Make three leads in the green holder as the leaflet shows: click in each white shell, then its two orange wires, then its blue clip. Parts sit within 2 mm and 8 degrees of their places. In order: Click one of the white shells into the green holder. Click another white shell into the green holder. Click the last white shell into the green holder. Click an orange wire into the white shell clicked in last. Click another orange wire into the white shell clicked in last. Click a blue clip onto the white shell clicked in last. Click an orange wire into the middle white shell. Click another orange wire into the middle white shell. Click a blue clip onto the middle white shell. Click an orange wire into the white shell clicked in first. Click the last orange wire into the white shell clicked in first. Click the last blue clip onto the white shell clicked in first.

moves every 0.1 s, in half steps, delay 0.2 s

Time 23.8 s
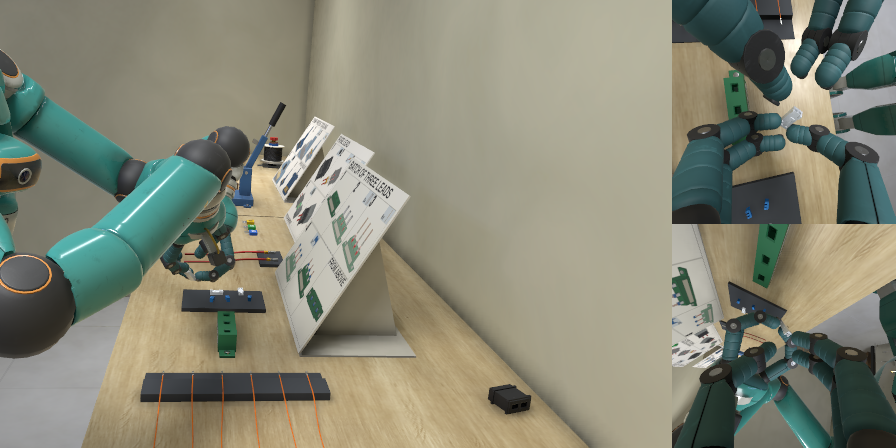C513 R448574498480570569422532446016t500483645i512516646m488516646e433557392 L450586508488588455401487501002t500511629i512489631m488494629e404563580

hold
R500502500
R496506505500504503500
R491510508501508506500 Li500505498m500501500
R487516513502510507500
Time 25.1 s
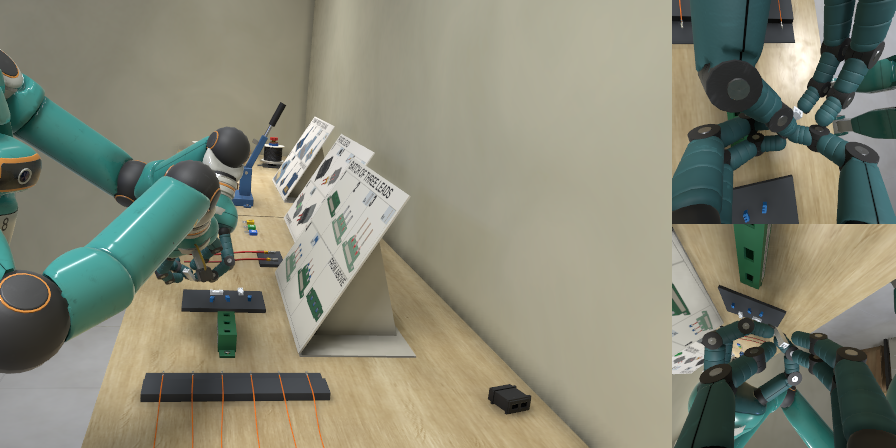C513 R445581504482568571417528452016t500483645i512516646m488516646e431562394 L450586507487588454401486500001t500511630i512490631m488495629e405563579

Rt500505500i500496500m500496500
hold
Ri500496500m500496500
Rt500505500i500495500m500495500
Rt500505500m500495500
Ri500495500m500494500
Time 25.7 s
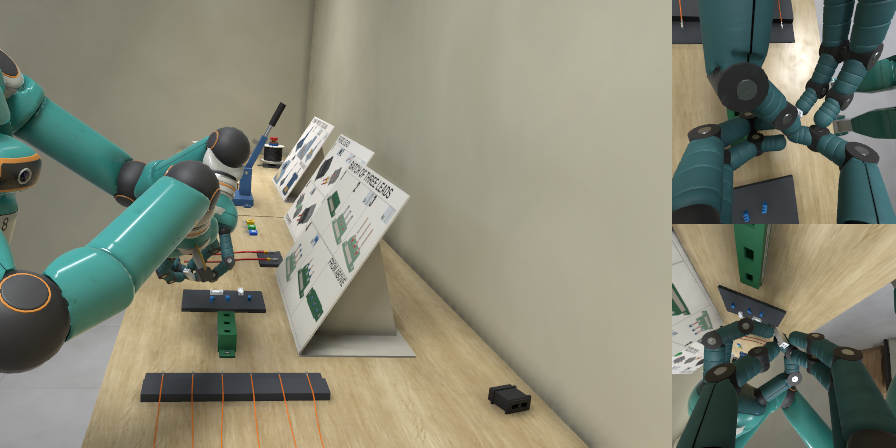C513 R445580504482568571417529452010t500487645i512513646m488514647e431562394 L450586507487588454401486500001t500511630i512490631m488495629e405563579

Rt500499500i500499500m500493499
Rt500499500m500492499
Rt500503499i500498499m500496498
Rt500507497i500495498m500495497
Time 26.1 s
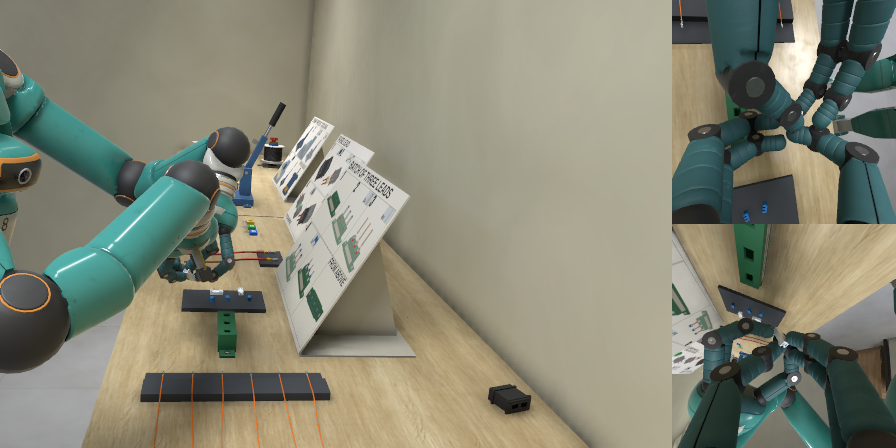C513 R445580504482568571417529452004t500490646i512510647m488512648e431562394 L450586508487588454401486500001t500511630i512490631m488495629e405563579

Rt500510496i500493497m500493496
Rt500509496i500492497
Rm500496499
Rt500506497i500491496
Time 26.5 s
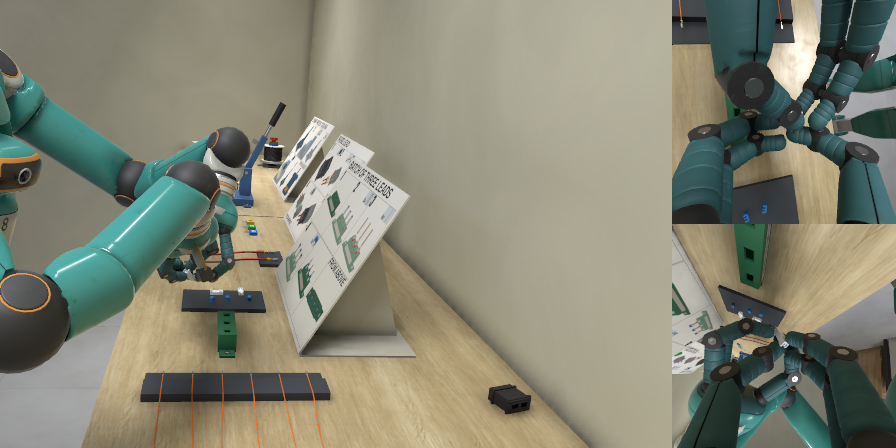C513 R445580504482568571417529452000t500491645i512510647m488507646e431562394 L450586507487588454401485500001t500511630i512490631m488495629e405563579

hold
hold
Lt500498499i500503498
Lt500501500i500500501
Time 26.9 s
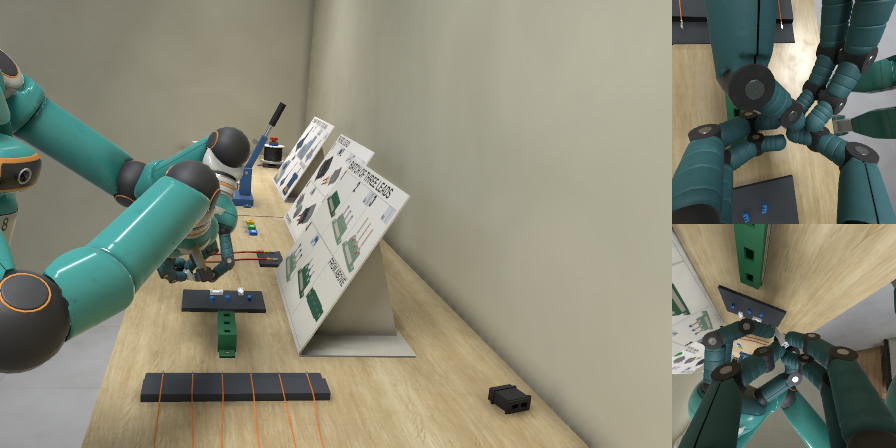C513 R445580504482568571417529452000t500493645i512509646m488504645e431562394 L450586507487588454401486500001t500511630i512490631m488495629e405563579

Lt500502500i500498500m500498500
Lt500503500i500497500m500497500
Lt500504500i500495500m500495500
Lt500504500i500495500m500492501
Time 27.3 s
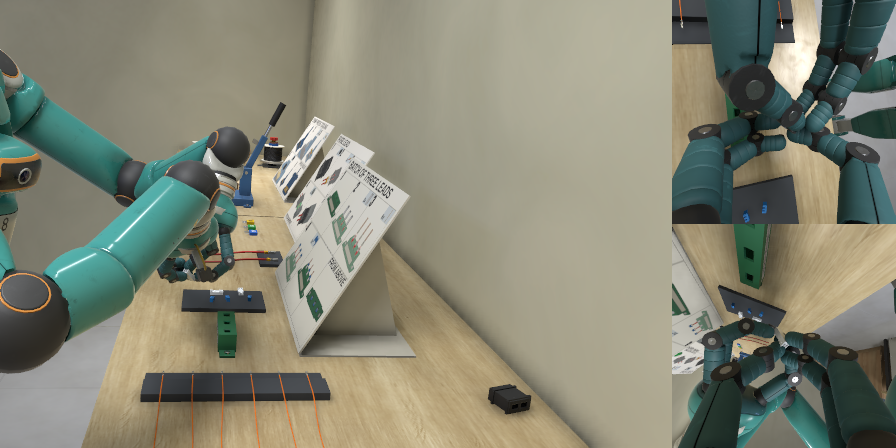C513 R445580504482568571417529452000t500493645i512509646m488503645e431562394 L450586507487588454401486500003t500512630i512489632m488495629e405563579

Li500497500m500493501
Lt500501500i500499499
hold
hold
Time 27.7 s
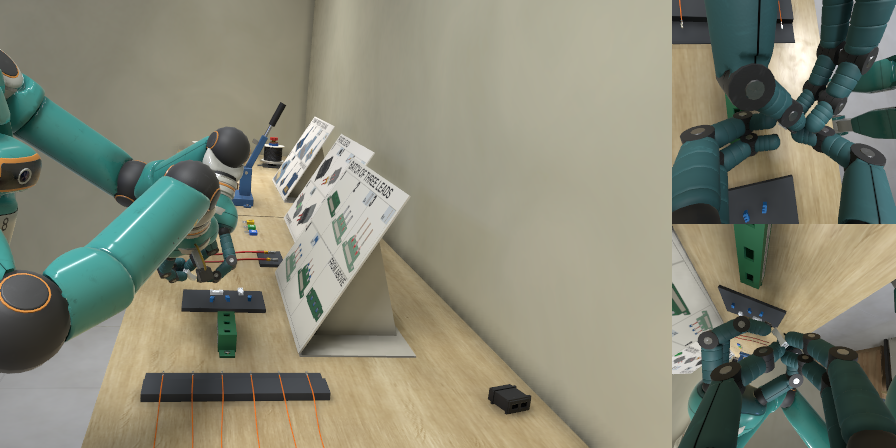C513 R445580504482568571417529452000t500493645i512509646m488503645e431562394 L450586507487588454401486500013t500516630i512485631m488488630e405563579

L502500501m500499500
L503500505
L508500512
L511498519501502498500
L506498528501510493500
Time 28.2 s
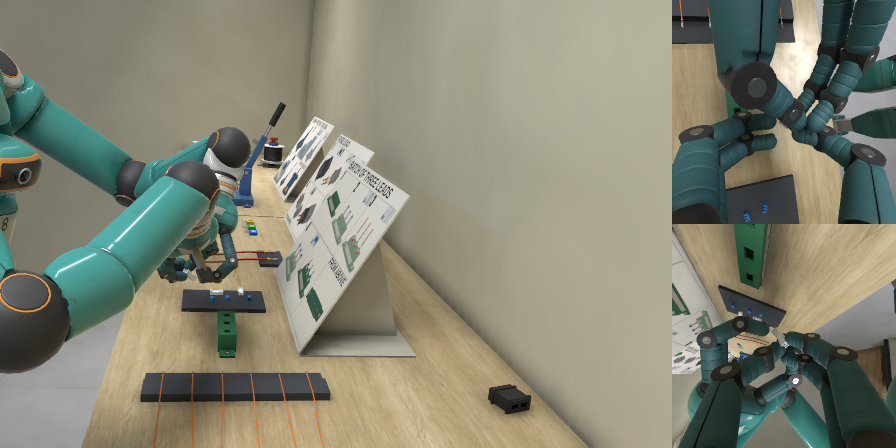C513 R445580504482568571417529452000t500493645i512509646m488503645e431562394 L450586508487588454401485500014t500516630i512485631m488486630e405563579

L497498536501524483500
R507502503498506506500 L484500541501538473500
R517508508493514515500 L472500547503552464500
R530514517487526528500 L467502550506560458500
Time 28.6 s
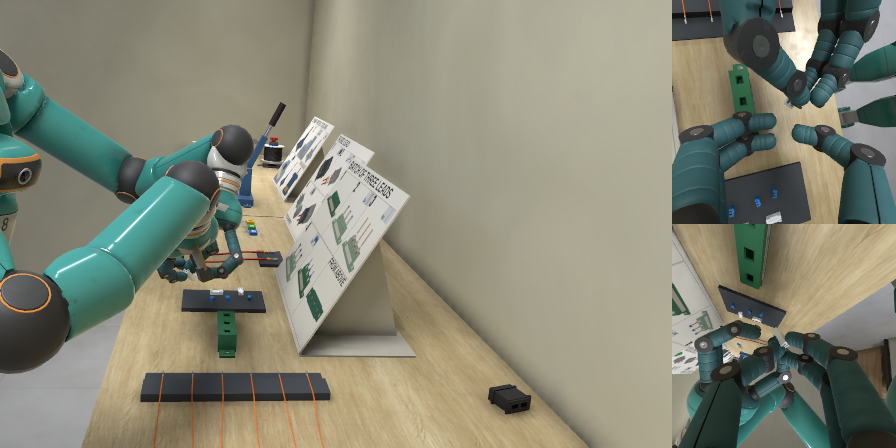C513 R445580504482568571417529452000t500493645i512509646m488503645e431562394 L451586514489589455401492508014t500516630i512485631m488485630e403561583

R545518524481540539500 L465502549507564457500
R555522527478550546500 L472506541509564461500
R557524528477552548500 L480512528512566463500
R546528522477554548500 L491518511515566463500
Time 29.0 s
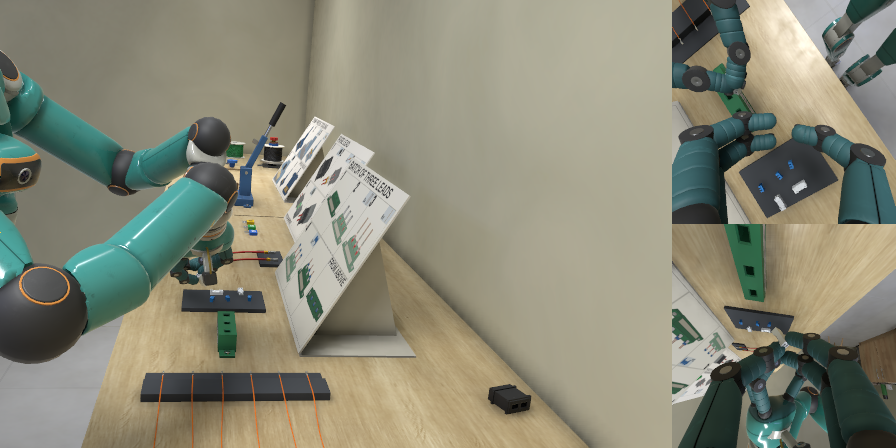C513 R450583506482570569408512463000t500493645i512509646m488503645e434561400 L445586523498592461411516543014t500516630i512485631m488485630e395560594

R530534514476556545500 L502522494516566464500
R515536507480550538500 L508528483516566467500
R506528502485538529500 L512528479519566467500
R500518500489522517500 L512528479521566468500
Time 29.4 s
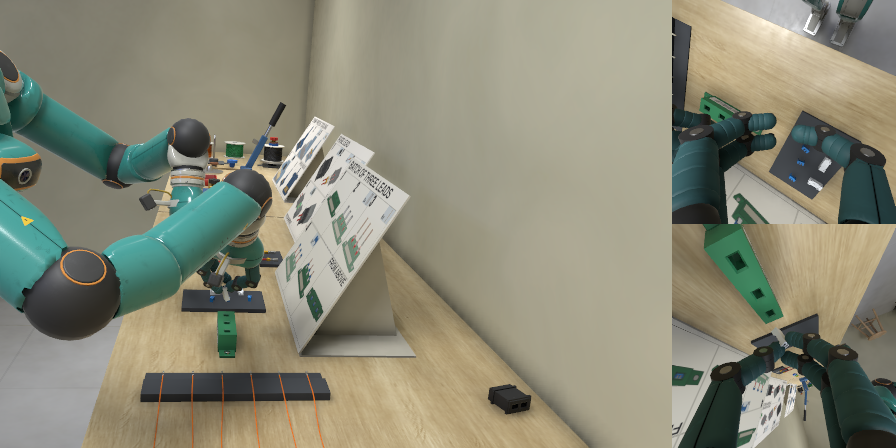C513 R461590512482577561405471509000t500493645i512509646m488503645e438560410 L442590527508595471455530584014t500516630i512485631m488485630e391558598

R499506502495510506500 L512528479524568470500
R500502500 L511528480524566473500
L512526482523562475500
L510522485521550481500
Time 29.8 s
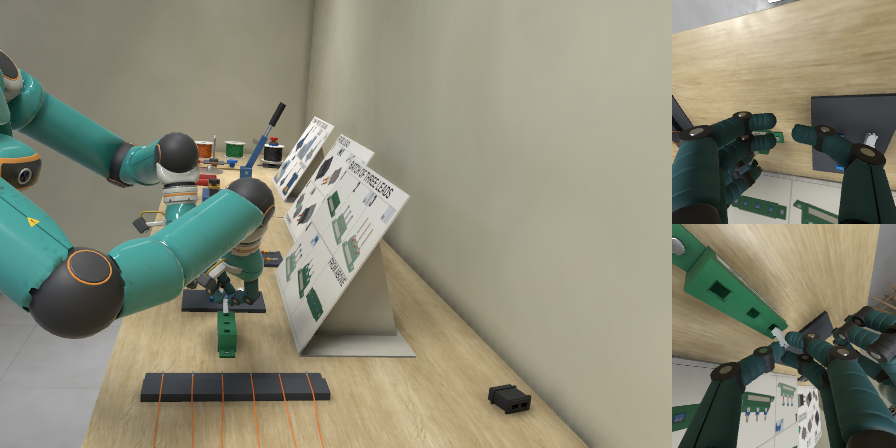C513 R461594512482580558413459529000t500493645i512509646m488503645e438561413 L445595524517596478502522598014t500516630i512485631m488485630e395556596

L505514491514532489500
L503508497508518493500
L501504498
hold
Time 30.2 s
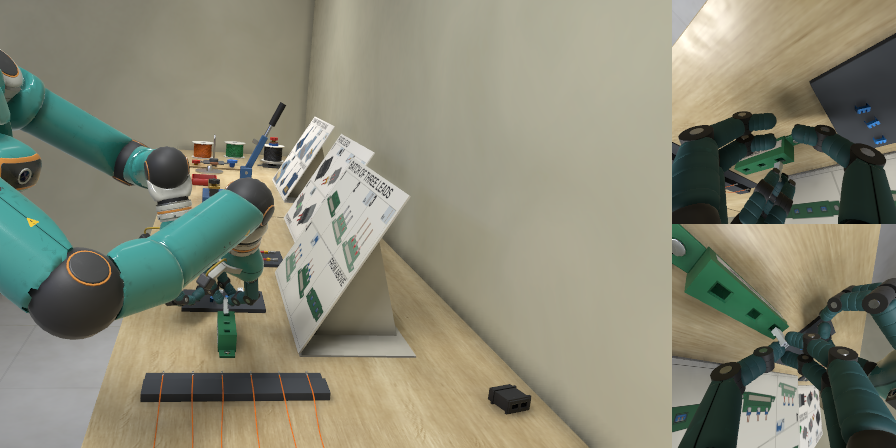C513 R462594512483580558413460530000t500493645i512509646m488503645e438561413 L447601520525596486546501589014t500516630i512485631m488485630e399555594

Rt500505498i500490496
hold
R500500500500500503500
R502502501501500508500
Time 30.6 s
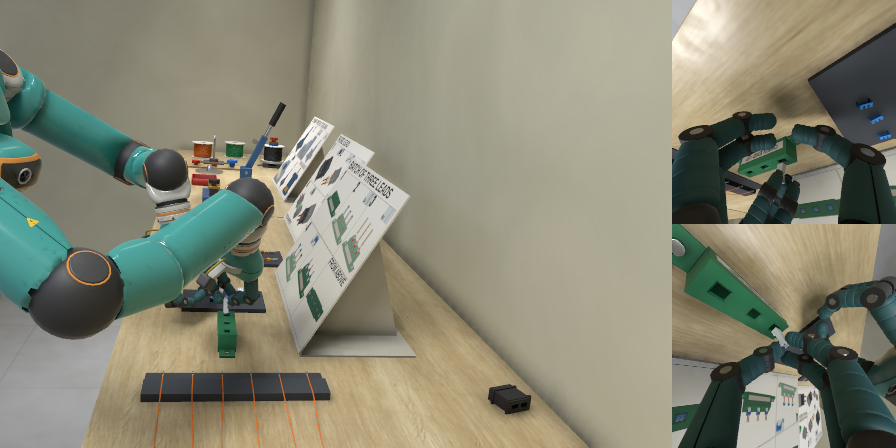C513 R462594512483580558413460529000t500493645i512509646m488503645e438561413 L447601520526595486548499587014t500516630i512485631m488485630e399555594

R504504501502500510500
R504508501502500507500
R503510500
R502512501500500503500
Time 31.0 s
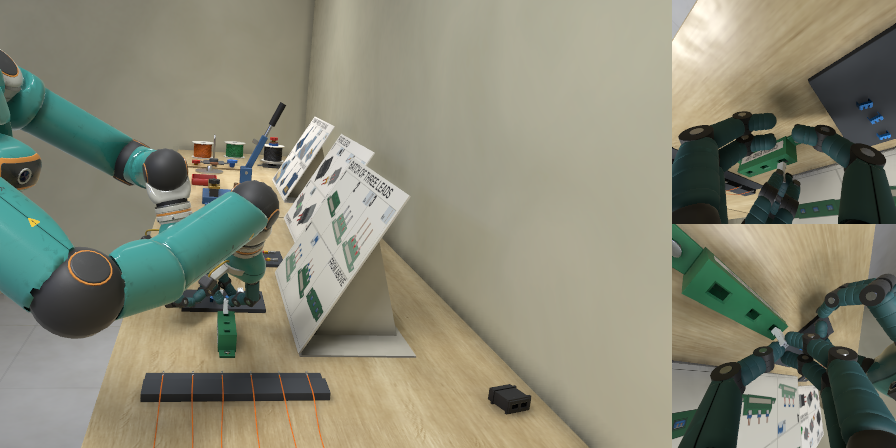C513 R462594512479579558415456529000t500492645i512509646m488503645e438561414 L447601520526595486548499588014t500516630i512485631m488485630e399555594

R500512500
R500510500
hold
hold
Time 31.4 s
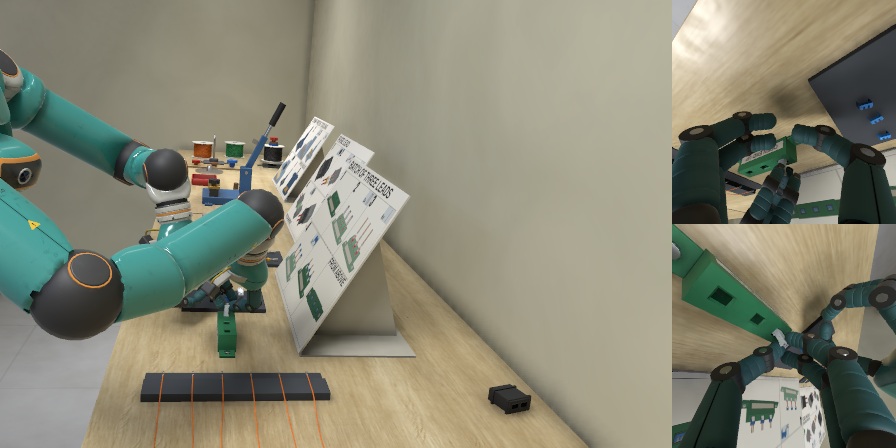C513 R462597512477578559416453529000t500492645i512509646m488503645e437562414 L447601520526595486548500588014t500516630i512485631m488485630e399555594

hold
Rt500503499i500495498 L503494513499486502500t500498499i500501500m500501500
Rt500501500i500499500m500499500 L507488526497468503500t500496498i500503499m500502499
Rt500498500i500502500m500502500 L513480544495446503500t500499500i500501500m500501500
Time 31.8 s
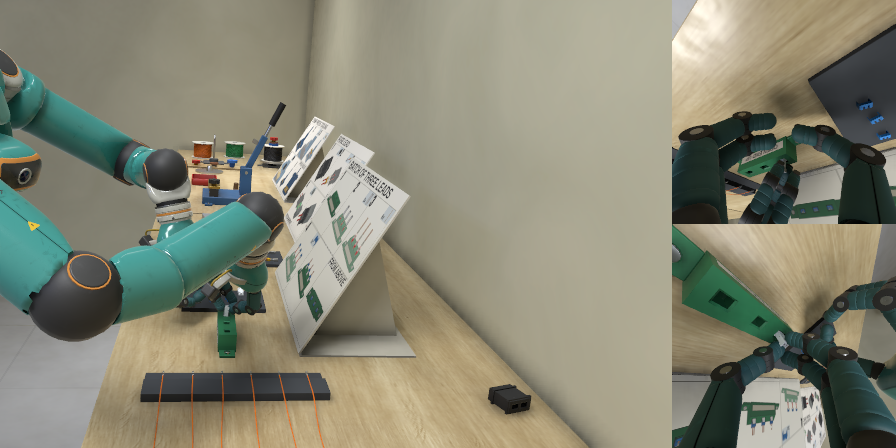C513 R462597512477578559416453529000t500492645i512509646m488503645e437562414 L447601520526595486548500588014t500516630i512485631m488485630e399555594

Rt500497500i500503500m500503500 L516474559493428505500t500498499i500502499m500502499
Rt500496499i500503499m500505500 L517476565492418504500t500501501i500500501m500500501
Rt500493500i500506500m500509501 L517482565492416501500
R500496500t500492500i500505500m500509501 L518496564491416498500
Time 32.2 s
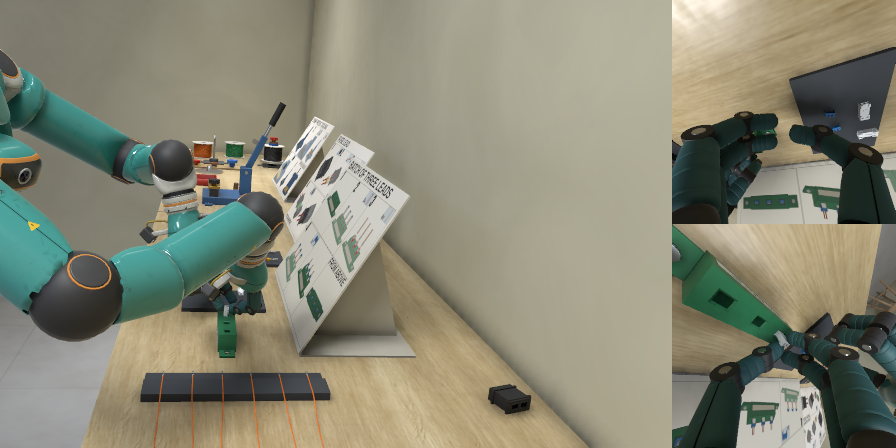C513 R462597512477578559416453529000t500491645i512511647m488504645e437562414 L449598527528596491520503598010t500514629i512486630m488486630e397554596

R500490500t500491501i500503500m500507501 L517510558493416497500
R507490498t500493501m500504501 L516516557491416495500e478532492
R513494497t500498501m500503501 L514516553491422492500
R515498497t500502500 L511514540493438492500
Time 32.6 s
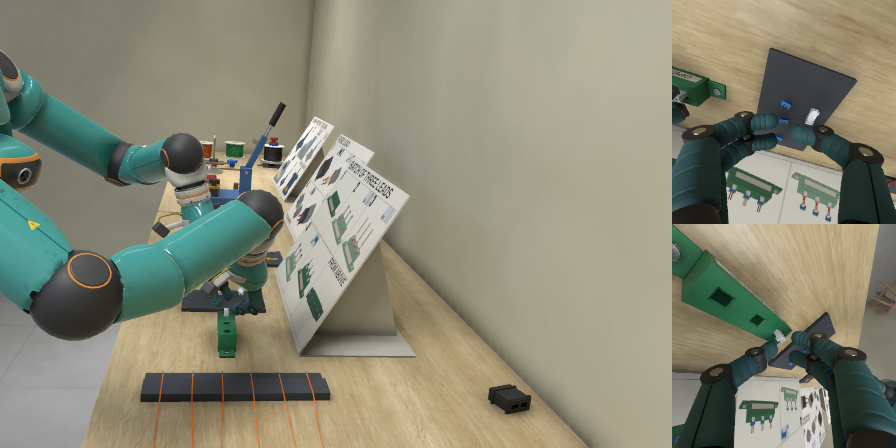C513 R462596512477578559416453529014t500483645i512516647m488513646e437562414 L454596543529596504452511587011t500514629i512486631m488486631e392557598

R514500499 L507510526497460495500
R510502498t500502500 L504504514500480497500
hold
R500500500
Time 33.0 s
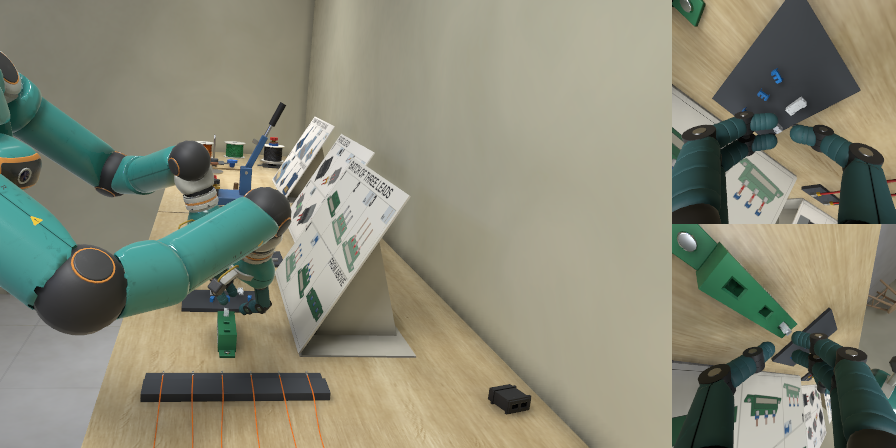C513 R465596512477578559416453529017t500482645i512516646m488516646e438560415 L456599552530595512419518555011t500514629i512486631m488486631e389562597

hold
hold
hold
R502504501 L500508500
R504510501 L500516500500502500500
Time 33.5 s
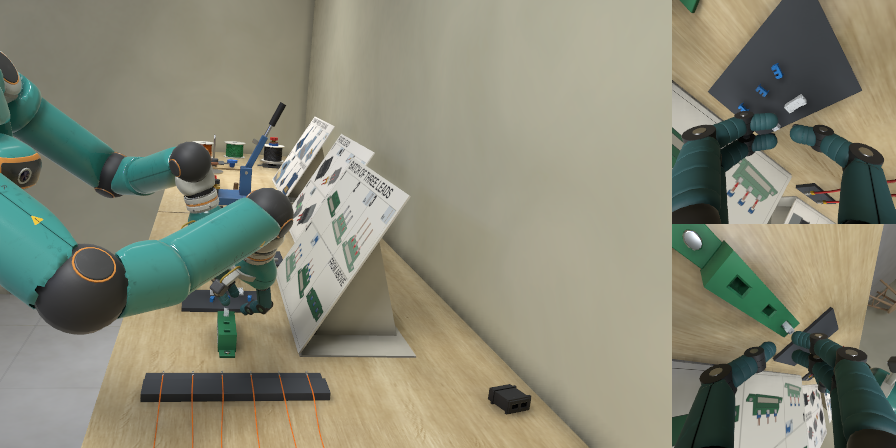C513 R466596512477578559416453529016t500483646i512516646m488516646e438560415 L456599553530595514417518553011t500514629i512486631m488486631e389563596

R504514501 L498524499
R503516500 L498524499500502500500
R500520500 L500522500
R498522499i500497500 L502518501
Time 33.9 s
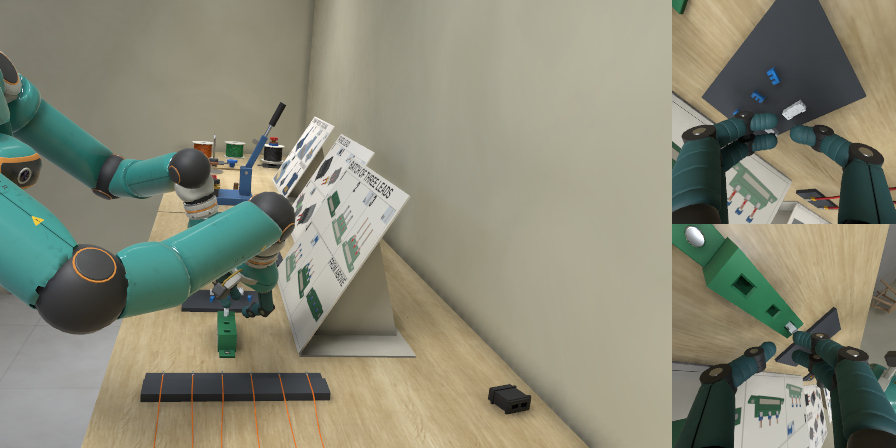C513 R466597512477577559416453529017t500483646i512518646m488516646e438561416 L456603552530595513418518554011t500514629i512486631m488486631e388563596

Ri500496501 L502514501
R497520500i500495501 L500508500
Ri500494501
Lt500501501
